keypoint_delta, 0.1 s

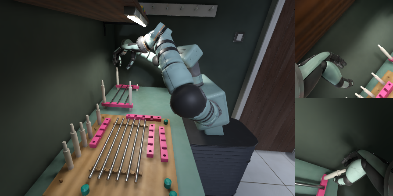R -255 262 1224, 0 100 -3, -89 1 45, 40, tips 13 13 104, 17 65 105, 4 65 105. L -105 126 615, -41 91 10, 88 42 -21, 43, tips 9 -11 104, 18 -67 106, 4 -67 105. Base. Camera 512, 2 42 91, 100 -4 0

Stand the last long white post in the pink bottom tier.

R519501451498499505504499496t500500500i500499500m500500500 L500500500500500501500500501t500500500i500501500m500500501 B500500500
